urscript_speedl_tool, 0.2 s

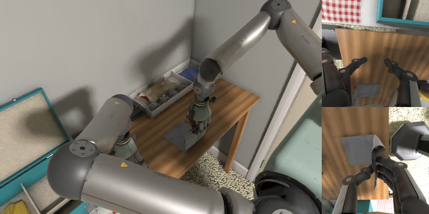R 132 751 656, -3 100 4, 69 5 -72, 0, tips 0 -9 143, 23 7 146, 0 8 147, -23 8 146. L -154 767 500, -4 100 5, -71 -6 70, 39, tips 0 30 145, 23 -102 130, 0 -27 146, -23 -103 129. Base. Camera 886, -2 69 72, 100 3 0

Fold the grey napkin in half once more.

speedl(in_tool([0.000, -0.079, 0.022, -0.21, -0.02, -0.01]), a=5) # right
rq_move(255) # right
set_thumb([0.000, 0.000, 0.000]) # right
set_index([0.000, 0.000, 0.000]) # right
set_middle([0.000, 0.000, 0.000]) # right
set_ring([0.000, 0.000, 0.000]) # right
speedl(in_tool([0.000, 0.000, 0.000, 0.00, 0.00, 0.00]), a=5) # left
rq_move(175) # left
set_thumb([0.000, 0.000, 0.000]) # left
set_index([0.000, 0.000, 0.000]) # left
set_middle([0.000, 0.000, 0.000]) # left
set_ring([0.000, 0.000, 0.000]) # left
set_base([0.000, 0.000, 0.00])
